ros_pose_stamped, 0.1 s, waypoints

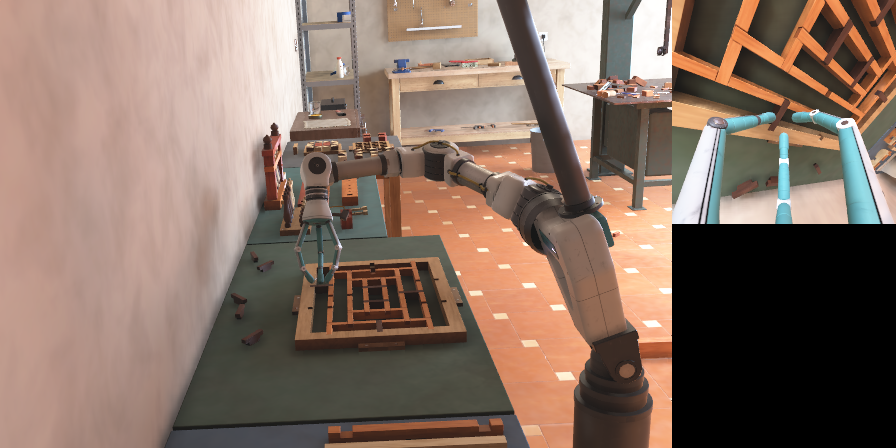R 651 -304 46, 0 45 -89, 2 89 45, 30, tips 0 -22 200, 18 10 199, -19 11 200. Base. Camera 549 1380 710, 3 -96 -29, -100 -1 -6
pose: {position: {x: 0.6514, y: -0.3040, z: 0.0461}, orientation: {x: 0.008, y: 0.972, z: 0.233, w: 0.001}}
gripper: {position: 0.0302}
thumb: {thumb_x: 0.0000, thumb_y: -0.0215, thumb_z: 0.1996}
index: {index_x: 0.0180, index_y: 0.0105, index_z: 0.1995}
middle: {middle_x: -0.0193, middle_y: 0.0109, middle_z: 0.1998}
base: {forward: 0.0000, left: 0.0000, turn_left: 0.000}

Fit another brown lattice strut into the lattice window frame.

pose: {position: {x: 0.6611, y: -0.2839, z: 0.0761}, orientation: {x: -0.038, y: 0.976, z: 0.213, w: 0.011}}
gripper: {position: 0.0313}
thumb: {thumb_x: 0.0000, thumb_y: -0.0216, thumb_z: 0.1996}
index: {index_x: 0.0172, index_y: 0.0096, index_z: 0.1994}
middle: {middle_x: -0.0199, middle_y: 0.0113, middle_z: 0.2000}
base: {forward: 0.0000, left: 0.0003, turn_left: 0.000}
